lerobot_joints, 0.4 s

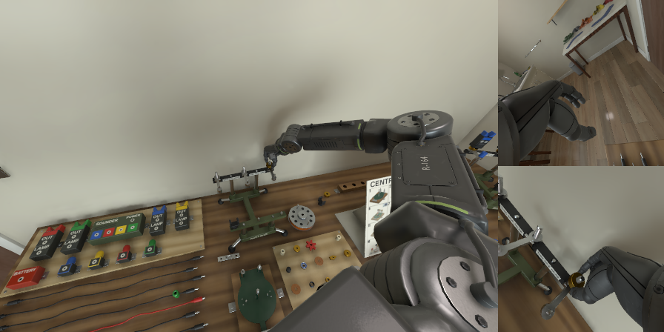R joints 97 67 -123 90 69 -33 39, 567 -401 1023, -2 1 -100, 100 -2 -2, 12, tips 10 22 104, 13 56 105, 6 37 58, -8 34 51, -17 33 46. L joints 110 70 -129 61 67 -74 91, 469 685 1109, -1 0 -100, 8 -100 0, 44, tips 12 -11 105, 20 -67 105, 6 -68 105, -8 -34 55, -18 -33 50. Torso joints 864. Base. Head -30 43. Camera 125 -42 1540, 63 -37 -68, -51 -86 0
{"right_j1.pos": 97.4, "right_j2.pos": 66.6, "right_j3.pos": -122.6, "right_j4.pos": 89.7, "right_j5.pos": 69.4, "right_j6.pos": -32.8, "right_j7.pos": 39.3, "right_grip.pos": 15, "right_thumb_x.pos": 10.4, "right_thumb_y.pos": 22.0, "right_thumb_z.pos": 103.9, "right_index_x.pos": 13.4, "right_index_y.pos": 56.2, "right_index_z.pos": 105.3, "right_middle_x.pos": 5.6, "right_middle_y.pos": 36.5, "right_middle_z.pos": 57.5, "right_ring_x.pos": -7.8, "right_ring_y.pos": 33.6, "right_ring_z.pos": 51.3, "right_little_x.pos": -17.3, "right_little_y.pos": 32.8, "right_little_z.pos": 46.1, "left_j1.pos": 109.9, "left_j2.pos": 70.4, "left_j3.pos": -128.9, "left_j4.pos": 60.8, "left_j5.pos": 67.4, "left_j6.pos": -73.8, "left_j7.pos": 91.1, "left_grip.pos": 55, "left_thumb_x.pos": 12.4, "left_thumb_y.pos": -10.8, "left_thumb_z.pos": 104.6, "left_index_x.pos": 20.3, "left_index_y.pos": -67.2, "left_index_z.pos": 105.1, "left_middle_x.pos": 5.7, "left_middle_y.pos": -67.9, "left_middle_z.pos": 104.9, "left_ring_x.pos": -7.9, "left_ring_y.pos": -33.8, "left_ring_z.pos": 55.1, "left_little_x.pos": -18.1, "left_little_y.pos": -33.2, "left_little_z.pos": 49.8, "t1.pos": 864.2, "forward.pos": 0.0, "left.pos": 0.0, "turn_left.pos": 0.0, "pan.pos": -30.4, "tilt.pos": 43.1}

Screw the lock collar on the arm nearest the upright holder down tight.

{"right_j1.pos": 93.6, "right_j2.pos": 57.4, "right_j3.pos": -117.9, "right_j4.pos": 91.2, "right_j5.pos": 51.2, "right_j6.pos": -66.4, "right_j7.pos": 100.5, "right_grip.pos": 0, "right_thumb_x.pos": 15.3, "right_thumb_y.pos": 38.8, "right_thumb_z.pos": 99.0, "right_index_x.pos": 15.6, "right_index_y.pos": 38.8, "right_index_z.pos": 100.0, "right_middle_x.pos": 5.6, "right_middle_y.pos": 36.5, "right_middle_z.pos": 55.0, "right_ring_x.pos": -8.3, "right_ring_y.pos": 33.6, "right_ring_z.pos": 49.6, "right_little_x.pos": -17.3, "right_little_y.pos": 32.8, "right_little_z.pos": 44.5, "left_j1.pos": 109.7, "left_j2.pos": 70.3, "left_j3.pos": -128.9, "left_j4.pos": 60.7, "left_j5.pos": 67.5, "left_j6.pos": -73.5, "left_j7.pos": 91.1, "left_grip.pos": 55, "left_thumb_x.pos": 12.5, "left_thumb_y.pos": -10.9, "left_thumb_z.pos": 104.6, "left_index_x.pos": 20.3, "left_index_y.pos": -67.4, "left_index_z.pos": 105.1, "left_middle_x.pos": 5.7, "left_middle_y.pos": -68.0, "left_middle_z.pos": 104.8, "left_ring_x.pos": -7.9, "left_ring_y.pos": -33.7, "left_ring_z.pos": 54.6, "left_little_x.pos": -18.0, "left_little_y.pos": -33.3, "left_little_z.pos": 49.8, "t1.pos": 865.5, "forward.pos": -0.1, "left.pos": 0.0, "turn_left.pos": 0.0, "pan.pos": -30.3, "tilt.pos": 43.1}
